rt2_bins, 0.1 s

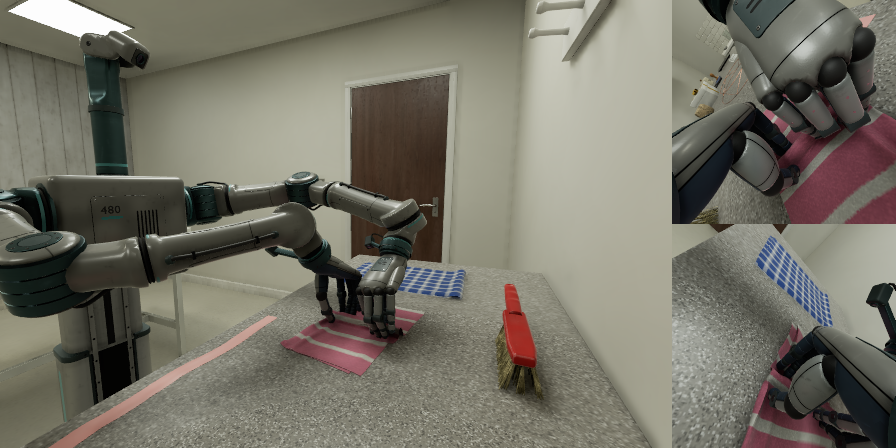R 531 211 925, 14 -2 -99, 13 99 0, 25, tips 14 25 122, 21 67 123, 4 63 123, -13 61 120, -28 66 108. L 628 201 925, 14 -2 -99, 12 99 0, 19, tips 14 -24 122, 21 -56 121, 4 -61 123, -12 -65 119, -28 -66 108. Camera 878 -296 1193, -57 81 -13, 82 57 0

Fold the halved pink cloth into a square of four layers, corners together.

0 128 128 128 128 128 128 216 128 129 128 128 126 128 128 126 128 128 126 128 128 125 128 128 128 128 128 128 128 228 128 127 128 128 129 128 128 130 128 128 128 128 128 132 128
